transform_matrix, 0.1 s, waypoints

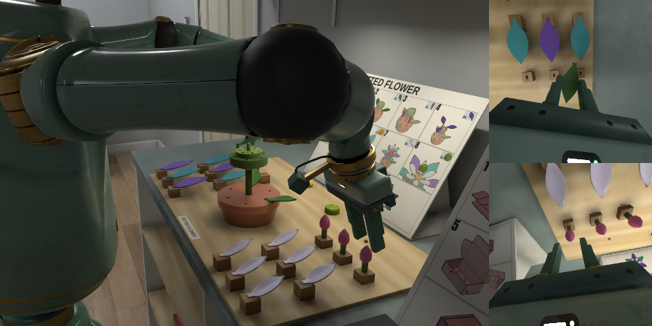R 512 -289 88, 30 0 -95, -1 100 0, 36. L 542 277 98, -23 8 -97, 27 96 2, 29. Base. Camera 97 -823 434, 34 88 -32, 93 -36 -1
right matrix: -0.955 -0.011 0.297 0.512 -0.011 1.000 0.001 -0.289 -0.297 -0.002 -0.955 0.088; gripper: 0.036
left matrix: -0.936 0.267 -0.231 0.542 0.255 0.964 0.081 0.277 0.244 0.016 -0.970 0.098; gripper: 0.029
base: 0.000 0.000 0.000

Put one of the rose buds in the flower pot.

right matrix: -0.955 -0.011 0.298 0.512 -0.011 1.000 0.001 -0.289 -0.298 -0.003 -0.955 0.088
left matrix: -0.832 0.511 -0.214 0.520 0.493 0.859 0.135 0.253 0.253 0.006 -0.967 0.102; gripper: 0.023
